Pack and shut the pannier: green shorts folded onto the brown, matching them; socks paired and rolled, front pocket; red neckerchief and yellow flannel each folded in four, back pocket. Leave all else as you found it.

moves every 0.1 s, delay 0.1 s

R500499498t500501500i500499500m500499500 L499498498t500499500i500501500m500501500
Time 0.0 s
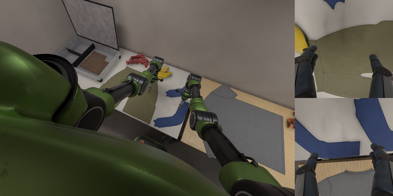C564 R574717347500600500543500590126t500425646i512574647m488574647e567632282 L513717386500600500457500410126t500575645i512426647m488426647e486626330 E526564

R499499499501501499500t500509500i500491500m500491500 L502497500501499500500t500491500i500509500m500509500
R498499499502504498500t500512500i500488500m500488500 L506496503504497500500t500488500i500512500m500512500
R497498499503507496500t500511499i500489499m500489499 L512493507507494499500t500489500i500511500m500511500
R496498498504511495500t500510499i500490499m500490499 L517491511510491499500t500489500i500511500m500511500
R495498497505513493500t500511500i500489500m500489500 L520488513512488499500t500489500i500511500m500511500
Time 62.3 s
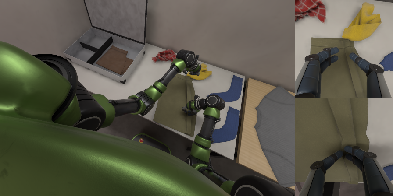C564 R574692313500600500596500473004t500489645i512510646m488510647e560655230 L579665380518591538590501456026t500523645i512479646m488479647e495638307 E526564

R499504499
hold
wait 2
R502500499 L499499499
R504500499500500501500
R507500498
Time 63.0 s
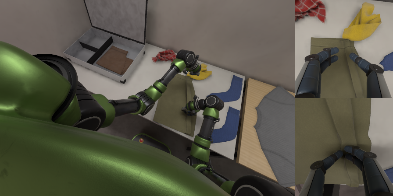C564 R574693313500600500596500473004t500489645i512510646m488510647e560655230 L579664380518591538590501456026t500523645i512479646m488479647e495638307 E526564

R510500498
R512500497
R513500497
R513501497
R513501497
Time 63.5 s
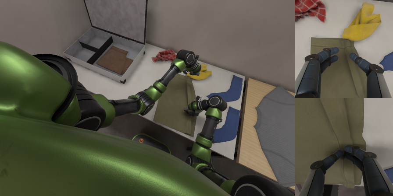C564 R578693313499600500596501473004t500489646i512510646m488510647e561655230 L579664380518591538590501456026t500523645i512479646m488479647e495638307 E526564

R513501497
R512500497
R509500498
R506499498
R503499499
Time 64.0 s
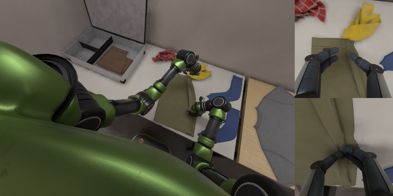C564 R583694312499600500596501473005t500489646i512510646m488510647e562654232 L579664380518591538590501456026t500523645i512479646m488479647e494638307 E526564

hold
hold
R500500499
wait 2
R502500499500500499500
R505500498
R509501497501500498500
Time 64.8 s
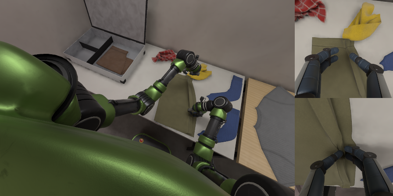C564 R584694312499600500596501473005t500489646i512510646m488510647e562654232 L579664380518591538590501456026t500523645i512479646m488479647e495638307 E526564

R513501497501500498500
R515501496501500497500
R517500496501500497500
R517500495501500497500t500501499
R518500495501500497500
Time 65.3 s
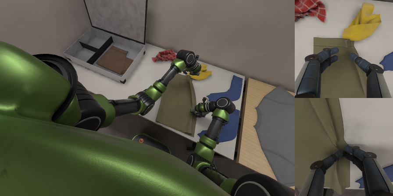C564 R590694311503600502596498473005t500489646i512510646m488510647e563654232 L579664380518591538590501456026t500523645i512479646m488479647e494638307 E526564

R518500495501501496500
R518499495501502495500
R518498494502502494500t500499501
R517497494502503494500
R514496495502503495500
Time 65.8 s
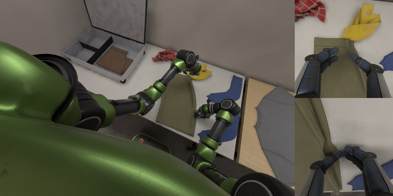C564 R598694309509600503596493472004t500489645i512510646m488510647e563654231 L579664380518591538590501456026t500523645i512479646m488479647e494638307 E526564

R510494497502504496500
R507491497503504497500
R505488498503504497500
R504483498504504498500
R502480498504504498500
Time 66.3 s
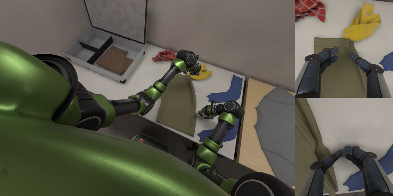C564 R602691308514599506593489466005t500489646i512510646m488510647e562655230 L579664380518591538590501456026t500523645i512479646m488479647e494638307 E526564

R501479498504504498500
R501480498503504498500
R500482499
R500486499502502499500
R499491500
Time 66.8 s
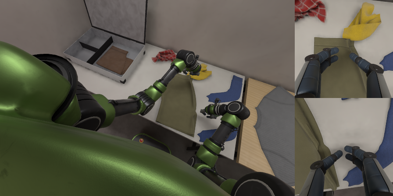C564 R603683307517598510591489461005t500489646i512510646m488510647e562655229 L579664380518591538590501456026t500523645i512479646m488479647e494638307 E526564

hold
R499498499
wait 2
R499498500 L499498499
R499493500e501494501 L499494499e500494501
R499487500e501487501 L499487499e500487501
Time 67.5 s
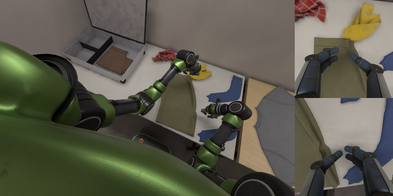C564 R603682307517598511591489460005t500489646i512510646m488510647e562655229 L579664380518591538590501456026t500523645i512479646m488479647e494638307 E526564

R499479499e501479501 L499479500e500479501
R499473499e501475502 L499472500e501474501
R499466499e502473503 L499466499e502472502
R499467500e502473503 L499467499e501472502
R499469500e502473502 L499469499e501472501
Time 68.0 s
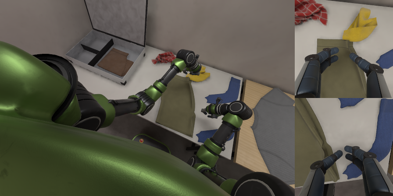C564 R603680307517598511591489460005t500489646i512510646m488510647e562654229 L579663380518591538590500456026t500523645i512479646m488479647e495637308 E526564

R499472499e501473501 L499472500e501472501
R499472499e501473501 L499472500e501472501
R499474499e501473501 L499473499e500473501
R499473499e501473501 L499473499e500473500
R499473499e501473501 L499473499e500473500
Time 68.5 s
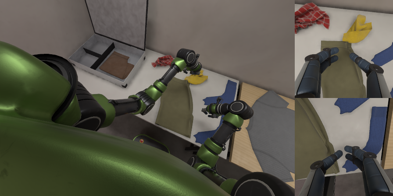C564 R603680307517598511591489460005t500489646i512510646m488510647e562654229 L579663380518591538590501456026t500523645i512479646m488479647e495637308 E526564

R499472499e501473501 L499472499e500472501
R499473500e501473501 L499473499e500472501
R499473500e501473501 L499472499e500472501
R499473500e501473501 L499473499e500472501
R499473499e501473501 L499473500e500472501
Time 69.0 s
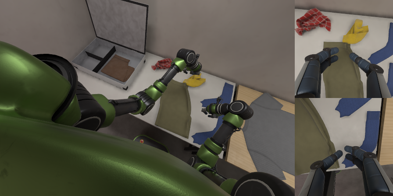C564 R603680307517598511591489460005t500489646i512510646m488510647e562655229 L579663380518591538590501456026t500523645i512479646m488479647e495638308 E526564

R499473499e500473501 L499473500e500473501
R499476499e500473500 L498476499e500473500
R499481499e499475499 L498481499e499476499
L499489499
hold
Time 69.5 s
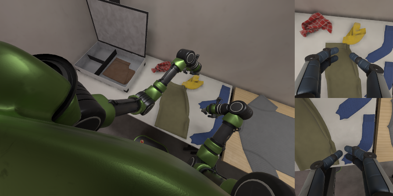C564 R603681307517598511591489460005t500489646i512510646m488510647e562654229 L578664380518591538590501456026t500523645i512479646m488479647e494638307 E526564

hold
hold
R500501503500497499500t500494500i500507501m500506500 L496503499501502502500t500507500i500493500m500493500
R500506506499495498500t500485500i500515501m500515500 L493509499502504504500t500508500i500492500m500492500
R501512510498491497500t500483500i500518500m500518500 L488517498503508507500t500506500
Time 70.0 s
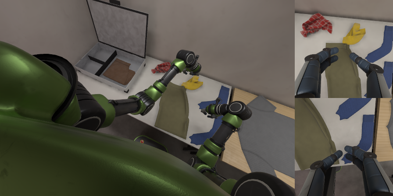C564 R603682308517598511592488461011t500485646i512513647m488513647e562655229 L578665380518591538589502455033t500526645i512476647m488476647e494639307 E526564

R501516512498488496500 L485523498504511509500
R502519515498485495500 L483528498505514511500
R501521517498483494500 L482531497505515512500
R500522517498482494500 L481533495505516512500
R498523517498482495500 L481533494504517512500
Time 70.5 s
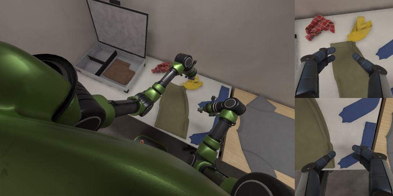C564 R604689313521597512596482477041t500471646i512529647m488529647e564654233 L573674380513590541581515443042t500530645i512471647m488471647e493640306 E526564

R497522517498481496500 L480532493503518512500
R495522516497481496500 L481531492503518512500
R494522516497481496500 L481531490502518511500
R493522516497481496500 L481531489501518511500
R492521515497480497500 L480531488500519510500
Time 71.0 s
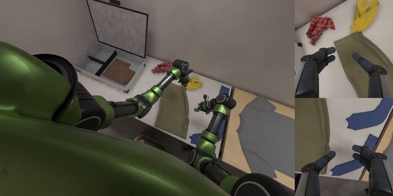C564 R603699320524596514597476504042t500470646i512529647m488529647e566653238 L565688377508590543561530426042t500530645i512471647m488471647e490642304 E526564

R491520514497480497500 L480530487500519510500
R490520513497479498500 L480530486499519510500
R489521512497480498500 L480529484498519509500
R488520511497479499500 L480529483497520509500
R486520510497479499500 L480528482496520508500
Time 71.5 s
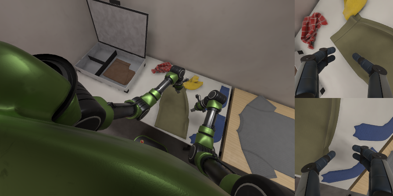C564 R600708326523596516591473532042t500470646i512529647m488529647e567652244 L558701372506591541534536413042t500530645i512471647m488471647e488644302 E526564

R485519510496479500500 L480528481495520508500
R485519508496479500500 L479528479495519508500
R484519507496479500500 L479527478494519507500
R483518506496479500500 L479526477494519507500
R482518505496479501500 L479525476493519506500
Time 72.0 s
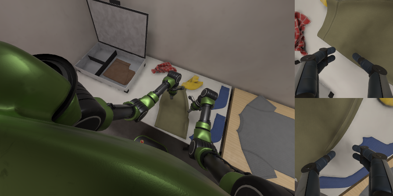C564 R594716330518597517577475559042t500470646i512529647m488529647e567650250 L550713364507594533504533406042t500530645i512471647m488471647e486645299 E526564

R482516504496479501500 L478525475492519506500
R482516502495479502500 L478524474491518505500
R482515501495480502500 L477522474490517505500
R483514500495481503500 L479519475491516504500
R484512499496483502500 L481516477492514504500
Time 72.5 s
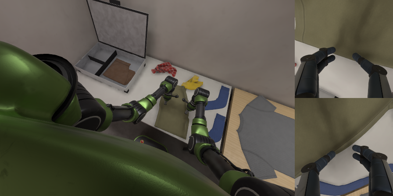C564 R586724332511598515554481582042t500470646i512529647m488529647e566648257 L540724352506598519474520405042t500530645i512471647m488471647e483647297 E526564

R487509499497486502500 L485513481493512503500
R490506498498490501500 L489509485495509502500
R494504498498494501500 L493505490
hold
hold
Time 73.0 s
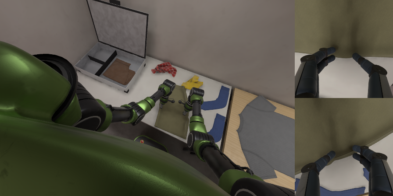C564 R582728332507599513540486591042t500470646i512529647m488529647e566647260 L535729346505599510461511409042t500530645i512471647m488471647e482648295 E526564

hold
hold
hold
R499502500499499500500 L500501500499500501500
R499505501498497501500 L501504499498500502500
R498510502496495502500 L502508500496500502500
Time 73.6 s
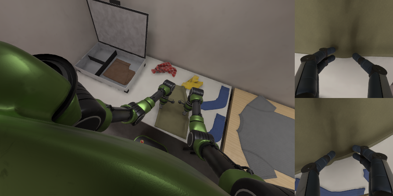C564 R582728332506599511539487591042t500470646i512529647m488529647e566646261 L535730346504600509460510409042t500530645i512471647m488471647e483647297 E526564

R498513503494493503500 L502510499495500503500
R498515504493492503500 L502511500494500503500
R498514503493492503500 L502510499495500503500
R497511502494494502500 L502509499496500502500
R498507501496495502500 L501506498497500501500
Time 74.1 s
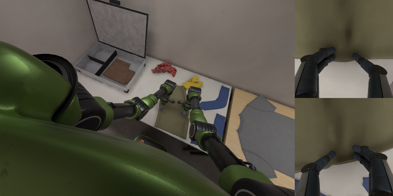C564 R581734333501600504530496595042t500470646i512529647m488529647e568641270 L536734345500600502460502408042t500530645i512471647m488471647e488644301 E526564

R498503500 L500503498498500501500
R499501499
hold
R500499498499500500500
hold
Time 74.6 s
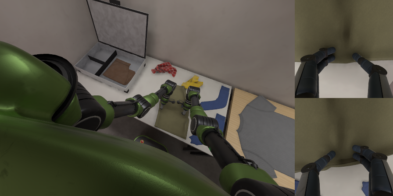C564 R581736334500600501527499596042t500470646i512529647m488529647e569636277 L536735345499600500460500408042t500530645i512471647m488471647e490642304 E526564

hold
hold
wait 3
R499498498
hold
hold
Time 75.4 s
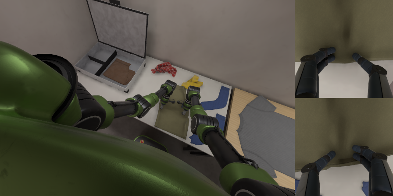C564 R581736333500600500527500596042t500470646i512529647m488529647e569636277 L536735345499600500460500408042t500530645i512471647m488471647e490642304 E526564

hold
hold
L500501499
L500502499
L500503499
L499503499
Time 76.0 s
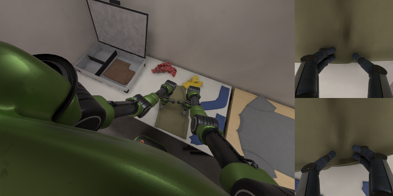C564 R581736333500600500527500596042t500470646i512529647m488529647e569636277 L536736345499600500460500408042t500530645i512471647m488471647e491641305 E526564

L499503499
L499503499
L499503499
L499503499
L499503499
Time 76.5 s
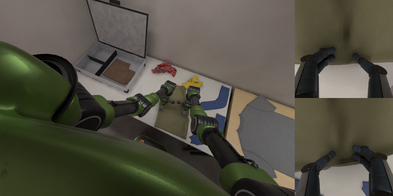C564 R581735333500600500527500596042t500470646i512529647m488529647e569636277 L536737345499600500460500408042t500530645i512471646m488471647e491641306 E526564

L499503499
hold
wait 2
Lt500495500i500504500m500504500
hold
L499502498m500504500
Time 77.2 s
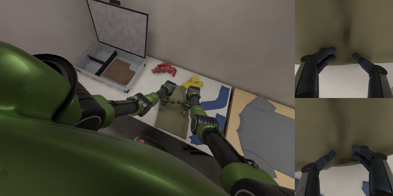C564 R581735334500600500527500596042t500470646i512529647m488529647e569636278 L537737346499600500460500408040t500530645i512472646m488472646e492640306 E526564

Lt500495500i500504500m500504500
Lt500495500m500504500
Lt500495500i500504500m500504500
Lt500495500m500504500
Lt500495500i500504500m500504500
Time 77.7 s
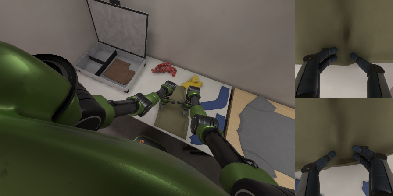C564 R581735334500600500527500596042t500470646i512529647m488529647e569636277 L537737346499600500460500408031t500524645i512477646m488476646e492640306 E526564

Lt500495500m500504500
Lt500495500i500504500m500504500
Lt500495500i500504500m500505500
Lt500495500
Lt500495500i500504500m500505500
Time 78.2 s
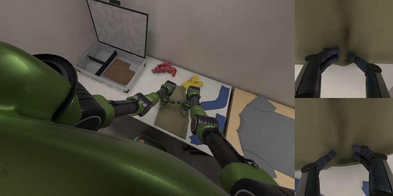C564 R581735334500600500527500596042t500470646i512529647m488529647e569636278 L537737346499600500460500408021t500518646i512480646m488480647e492640306 E526564

Lt500494500i500504500m500505500
Lt500494500i500504500m500505500
Lt500499499i500505500m500506499
Li500505500m500506499
L498502498i500505500m500506500
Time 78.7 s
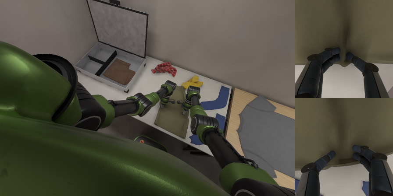C564 R581735334500600500527500596042t500470646i512529647m488529647e569636277 L537737346500600500460500408013t500515645i512485647m488485647e492640306 E526564

Li500505500m500506500
Lt500500501i500506500m500506500
L497503497i500506499m500507499
Li500507499m500507499
Lt500500499m500507499
Li500501499m500507499
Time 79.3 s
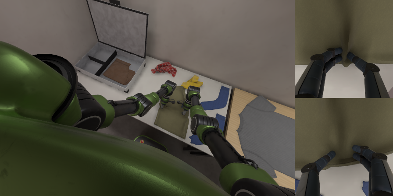C564 R581735333500600500527500596042t500470646i512529647m488529647e569636277 L537737346500600500460500408009t500516646i512488647m488491647e492640306 E526564

Lm500507499
L498502497i500502500m500502499
Lt500489496i500510497m500509496
Lt500478490i500518492m500517491
L498503497t500473485i500523488m500522487
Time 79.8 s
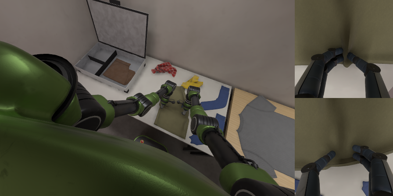C564 R581735333500600500527500596042t500470646i512529647m488529647e569636277 L537737346500600500460500408005t500515644i512491646m488494647e492640306 E526564

Lt500476487i500519490m500521488
L498502498
hold
hold
hold
L498503498
hold
hold
L498502498
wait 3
R503499498
R506499497
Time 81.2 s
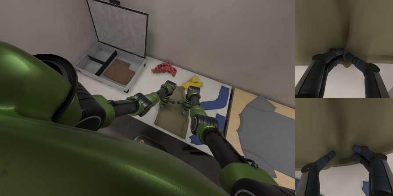C564 R581735334500600500527500596042t500470646i512529647m488529647e569636277 L537737346500600500460500408001t500512643i512493645m488495646e492640306 E526564

R511500495
R514500494
R517501493
R519501493
R520500493
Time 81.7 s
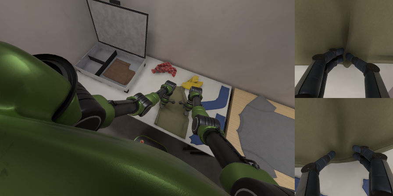C564 R586736332500600500527500596042t500470646i512529647m488529647e572636277 L537737346500600500460500408001t500512643i512493645m488495646e492640306 E526564

R520500493
R522500492
R524500491
R524500491
R521499492
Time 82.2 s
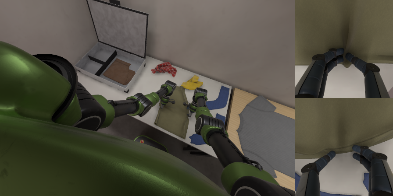C564 R595736329500600500527500596042t500470646i512529647m488529647e576635276 L537737346500600500460500408001t500512643i512493645m488495646e492640306 E526564

R514496494501500499500
R507492496502501498500
R500485497504502498500
R497479497505503498500
R494480496505503498500
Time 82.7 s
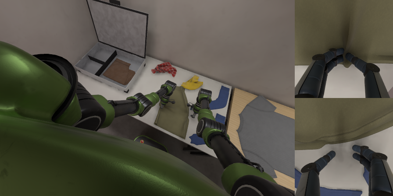C564 R600734328501600503528497596042t500470646i512529647m488529647e575640269 L537737346499600500460500408001t500512643i512493645m488495646e492640306 E526564

R493486496504503498500
R490493496503504499500
R486497497502504499500
R481499498502504500500
R478499498501504500500
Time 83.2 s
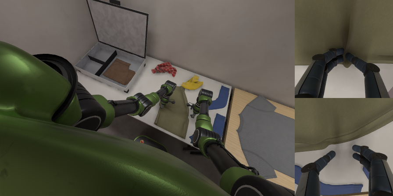C564 R597729327504600508533492594042t500470646i512529647m488529647e572645262 L537737346500600500460500408001t500512643i512493645m488495646e492640306 E526564

R477499498501504500500
R477499497501503500500
R480500498501502499500
R484500498501502500500
R490500499
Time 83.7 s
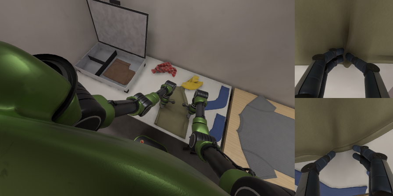C564 R588729326504600509537490592042t500470646i512529647m488529647e568647258 L537737346500600500460500408001t500512643i512493645m488495646e492640306 E526564

hold
hold
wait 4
R500499500
R500500501
hold
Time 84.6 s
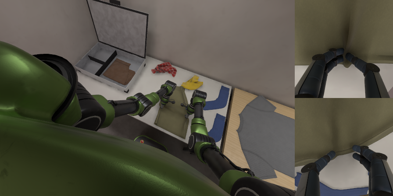C564 R586729326504599509538490592042t500470646i512529647m488529647e567648257 L537737346500600500460500408001t500512643i512493645m488495646e492640306 E526564

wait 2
R499499499
hold
R498500499
R497503499499501500500
R495506499498501501500
R493509499496502502500
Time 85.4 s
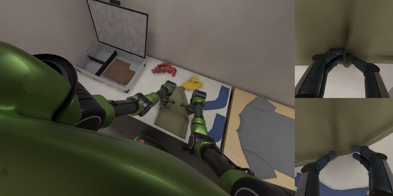C564 R585730326504600508539491592042t500470646i512529647m488529647e567647258 L537737346500600500460500408001t500512643i512493645m488495646e492640306 E526564

R492511499495502502500
R491512498495502503500
R492510498495501502500
R493508498496501502500
hold
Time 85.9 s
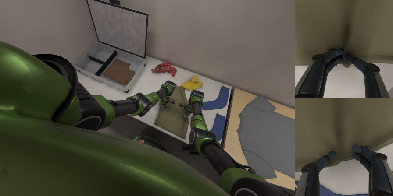C564 R582735325501600501541498591042t500470646i512529647m488529647e568644264 L537737346500600500460500408001t500512643i512493645m488495646e492640306 E526564

R497502499
hold
R499500499
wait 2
R500500499
R500501499
R500502499
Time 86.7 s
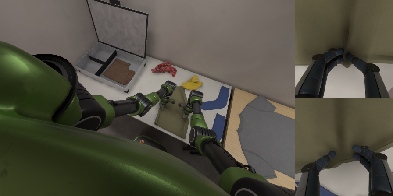C564 R582736325501600501541499591042t500470646i512529647m488529647e568644265 L537737346500600500460500408001t500512643i512493645m488495646e492640306 E526564

R499503500
R499504500
R499504500
R499504499
R500504499
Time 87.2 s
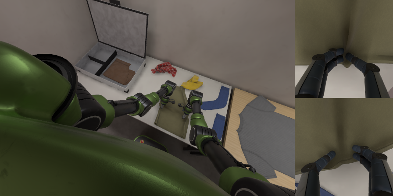C564 R582737325501600501541499591042t500470646i512529647m488529647e569643266 L537737346500600500460500408001t500512643i512493645m488495646e492640306 E526564

hold
hold
hold
hold
Rt500505500i500496500m500495500
R499502498
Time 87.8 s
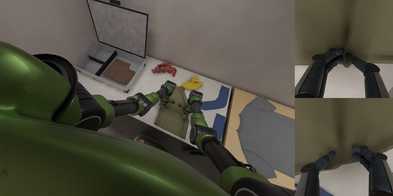C564 R582737326501600501541499591041t500470646i512528646m488528647e569643267 L537737346500600500460500408001t500512643i512493645m488495646e492640307 E526564

Rt500505500i500496500m500495500
Rt500505500i500496500m500495500
Rt500505500i500496500m500495500
R499503498t500505500i500496500m500495500
Rt500506500i500496500m500495500
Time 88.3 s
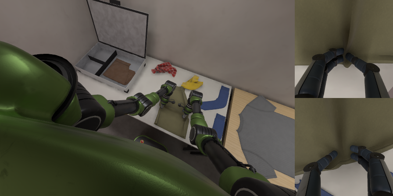C564 R582737326501600501541499591030t500476646i512522646m488523647e569643266 L537737346500600500460500408001t500512643i512493645m488495646e492640307 E526564

Rt500506500i500496501m500495500
R499502498t500506500i500496501m500495500
Rt500506500i500495500m500495500
Rt500506500i500494500m500494500
Rt500507500i500494500m500494500
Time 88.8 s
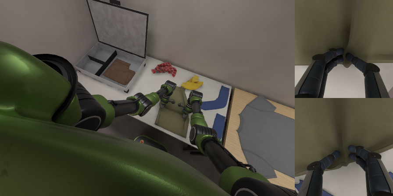C564 R582737326501600501541499591018t500483646i512518647m488518647e569643266 L537737346500600500460500408001t500512643i512493645m488495646e492640307 E526564

Rt500507500i500494500m500494500
Rt500507499i500493499m500494499
Rt500502499i500493499m500493499
Ri500496499m500493499
Ri500499500
Rt500504498i500498499m500498499
